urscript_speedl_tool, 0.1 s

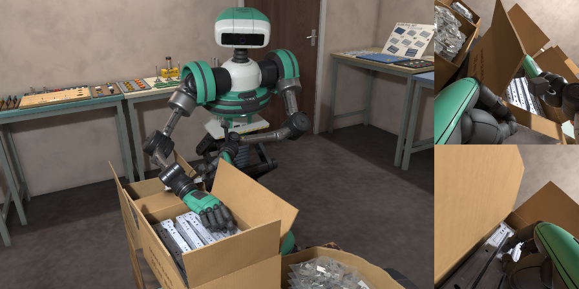R -21 614 805, 32 89 -32, 62 -46 -63, 0, tips 19 60 114, 21 81 127, 7 43 74, -10 41 65, -22 40 59. L -71 560 1017, -80 21 -56, -59 -11 80, 0, tips 16 -43 124, 18 -52 126, 7 -45 63, -10 -43 56, -22 -42 51. Base. Camera 1483, -2 40 92, 100 5 0

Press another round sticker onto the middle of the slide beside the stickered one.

speedl(in_tool([0.000, 0.000, 0.000, 0.00, 0.00, 0.00]), a=5) # right
rq_move(254) # right
set_thumb([0.000, 0.000, 0.000]) # right
set_index([0.000, 0.000, 0.000]) # right
set_middle([0.000, 0.000, 0.000]) # right
set_ring([0.000, 0.000, 0.000]) # right
set_little([0.000, 0.000, 0.000]) # right
speedl(in_tool([0.000, 0.000, 0.000, 0.00, 0.00, 0.00]), a=5) # left
rq_move(255) # left
set_thumb([0.000, 0.000, 0.000]) # left
set_index([0.000, 0.000, 0.000]) # left
set_middle([0.000, 0.000, 0.000]) # left
set_ring([0.000, 0.000, 0.000]) # left
set_little([0.000, 0.000, 0.000]) # left
set_base([0.000, 0.000, 0.00])
